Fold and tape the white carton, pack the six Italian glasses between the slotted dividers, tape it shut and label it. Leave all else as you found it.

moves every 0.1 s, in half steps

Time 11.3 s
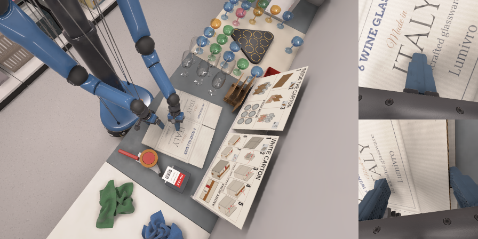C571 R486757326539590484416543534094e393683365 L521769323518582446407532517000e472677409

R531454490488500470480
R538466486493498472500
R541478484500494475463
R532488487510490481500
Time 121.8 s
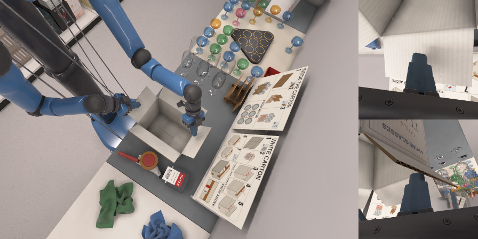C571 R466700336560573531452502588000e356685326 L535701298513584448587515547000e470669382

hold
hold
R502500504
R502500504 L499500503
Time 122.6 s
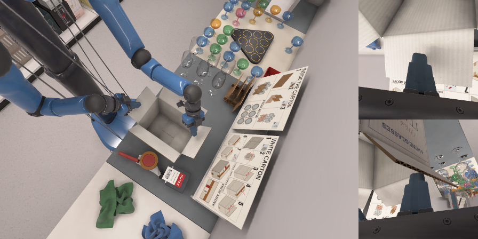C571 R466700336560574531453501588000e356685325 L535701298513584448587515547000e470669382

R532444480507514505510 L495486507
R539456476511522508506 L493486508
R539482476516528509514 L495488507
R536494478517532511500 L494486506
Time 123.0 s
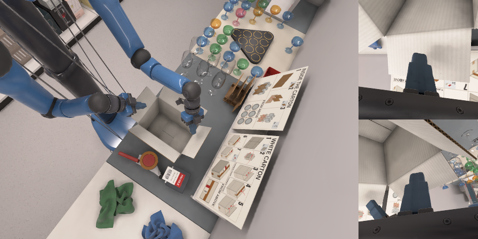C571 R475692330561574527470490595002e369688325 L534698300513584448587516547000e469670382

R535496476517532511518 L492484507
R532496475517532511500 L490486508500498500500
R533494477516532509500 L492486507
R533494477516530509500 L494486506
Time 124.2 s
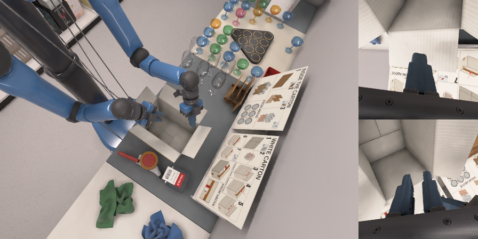C571 R496689316557581516545454577018e396687320 L532691308516584447584517552000e467672386

R526496481516530509500 L502492515500496500500
R524496482516530509500 L502492515
R523496483517530511500 L502492515500496500500
R523496483517532511500 L502490517
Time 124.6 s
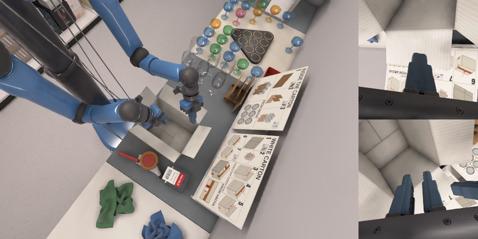C571 R501689312554583514564449557018e404686318 L533689311517584448583517554000e467673388

R523496483517532511500 L502492517501496502500
R522496486517530511500 L503492514
R522496486517530511500 L503492514500498500500
R522496486517532511500 L502494515500496500500
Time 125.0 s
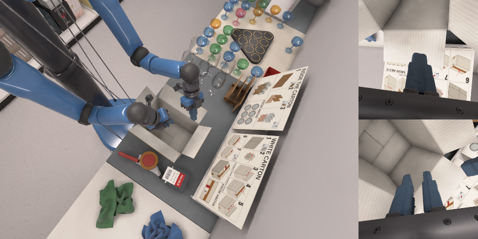C571 R506688308549586513580449532018e412683316 L533687314518584448581517556000e467674389

R520496487516532509500 L502494517502496499500
R518496488516530509500 L502492517502496499500
R518496488517530511500 L502492515
R520494487517530511500 L502492515500498500500
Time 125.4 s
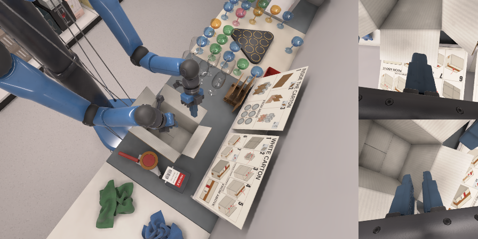C571 R511687306545588513589454505018e419680314 L534686318519584450580516558000e467674390

R518496488517532511500 L502492515500496500500
R517496489517532511500 L502492517
R517496489516530509500 L502492517500498500500
R517496489516530509500 L502492515500496500500
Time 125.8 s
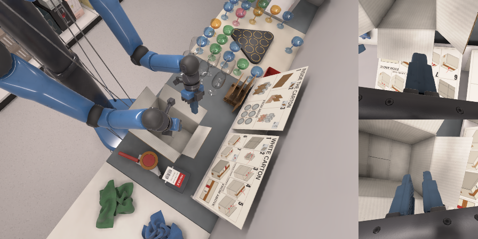C571 R515687303541590514590462478018e425677312 L535684322521584450578516560000e467675392

R518496490517532511500 L502492515
R518496490517532511500 L504492516502498499500
R517496489517530511500 L504494516502498499500
R515496490516530512500 L503494514500496500500
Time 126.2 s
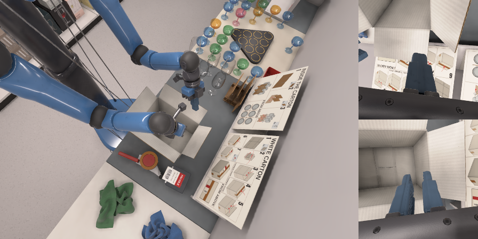C571 R519686300537591517584475452018e430674309 L535682325522584451577516562000e467675393

R516496491516532512500 L502494515
R516496491517532511500 L502492517500498500500
R513496491516528509500 L502492515502498499500
R506498494509518504500 L500496509
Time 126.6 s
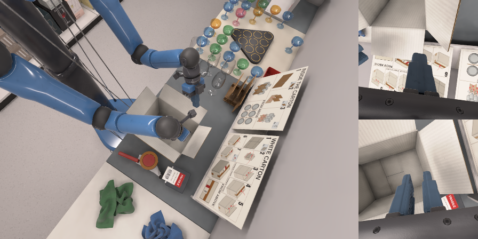C571 R522685299534592520573488432018e435670307 L536681328523584452576515563000e467676394

R502498499503506501500
hold
hold
hold
hold
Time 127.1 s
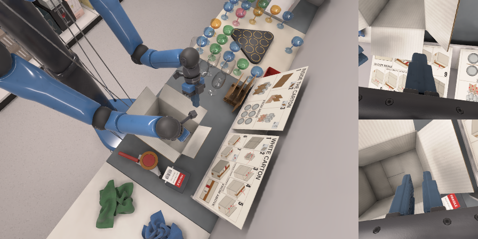C571 R522685299534592520572489432018e435670307 L536681328523585452576515563000e467676394

B502503501
B506509503
B511516506
B514523508
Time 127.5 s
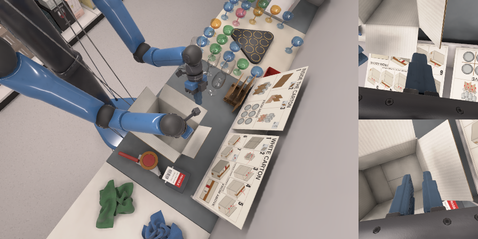C571 R527685303534592521573488433018e439670309 L541681333524585452575515564000e471676397

B518529511
B521534513
L503500505498500501500 B524538514
B527541515
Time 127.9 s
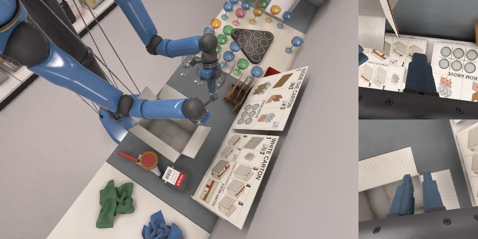C571 R547685319533592522576488436018e456670321 L559681350526584453572515567000e484676410

B529544516
B530547517
B530549518
B531549519
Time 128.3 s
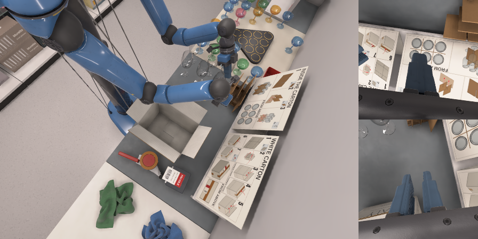C571 R571686341531592524579489440018e480670338 L581681372528584454569515571000e503676428

B531549519
B530548518
B528546516
B527542515
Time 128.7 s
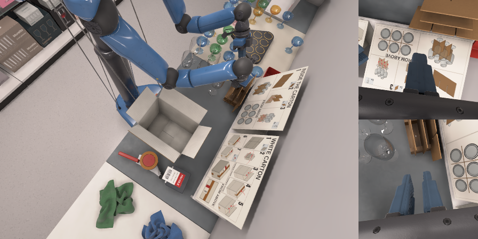C571 R593686365530592525582489444018e503670357 L602681397530584456565516575000e521676448

B524538514
R496498497500500500500 B521533513
B518529511
B515523508
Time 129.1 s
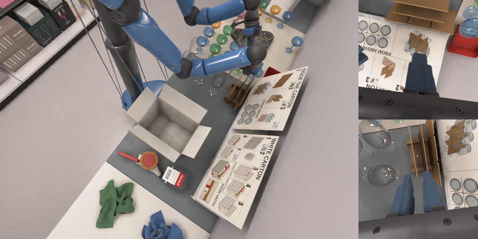C571 R608686382529592526584489447018e519670371 L616681414532584457562516577000e534676463

R496498497 B511516506
B506509504
B502504502
hold
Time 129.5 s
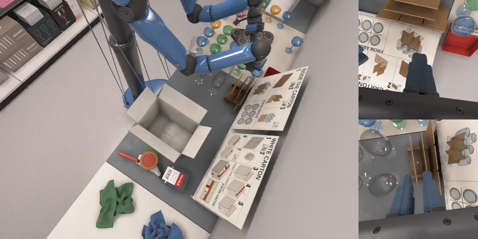C571 R612686386529592527585489448018e525670376 L619681418533584457561516578000e538676468

hold
hold
hold
hold
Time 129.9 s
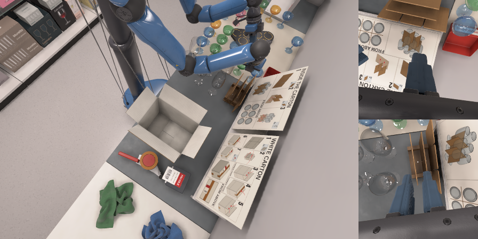C571 R611685386529592527585489448018e524670376 L619681418533584457561516578000e538676468

hold
hold
hold
R497500499 L497500499
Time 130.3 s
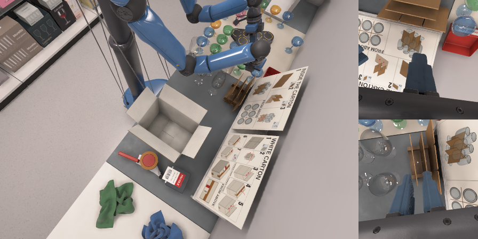C571 R611685386529592527585489448018e525670376 L619681418533584457561516578000e538676468

R500510500e500512500 L500510500e500512500
R500528500e500528500 L500528500e500528500
R501542502e498540501 L501542502e498540501
R501548502e497544499 L501548502e496544502
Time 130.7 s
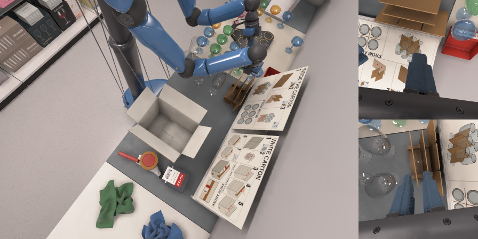C571 R611693386529592527585489448018e524675376 L619688418533584457561516578000e537681468

R500548500e497544499 L500548500e498544501
R499542498e500542500 L499542498e500542500
R497532499e502538499 L499532498e504538498
R498516501e504526500 L500516500e505526497
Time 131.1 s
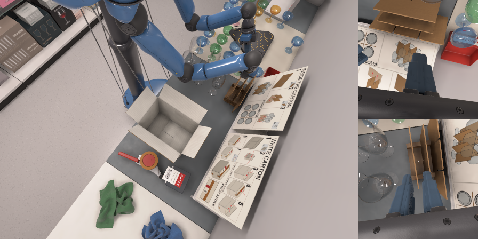C571 R611701386529592527585489448018e524685376 L619697418533584457561516578000e537690468

R500504500
hold
hold
hold
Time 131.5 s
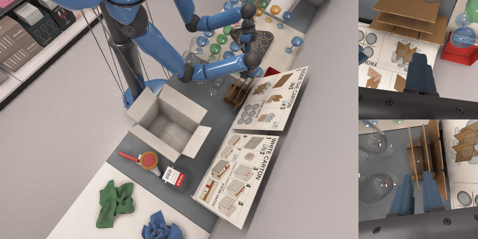C571 R611701386529592527585489448018e524686376 L619697418533584457561516578000e538692468

R517532493503500510500
R538566486505502518500
R546578479505504518500
R546576475501504513500
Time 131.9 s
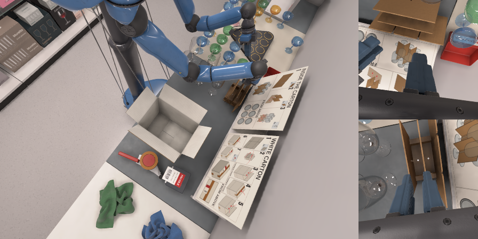C571 R619715383518594529585500447018e530681374 L619697418533584457561516578000e538692468

R546576475497500506500
R540570478494496501500
R522542486
R506512494
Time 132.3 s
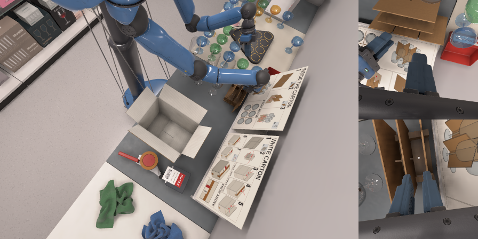C571 R626727379516595527585501448018e537673373 L619697418533584457561516578000e538692468

hold
hold
R512528493
R523556487498502501500
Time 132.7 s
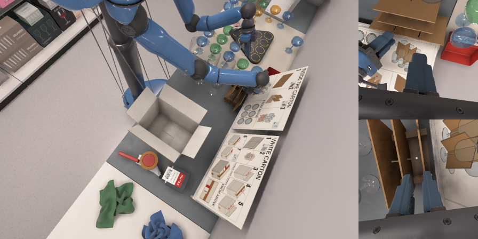C571 R628731378516595527585500448018e538672372 L619697418533584457561516578000e538692468

R515562490 L500500500
R504554495
R499532498
R500508500
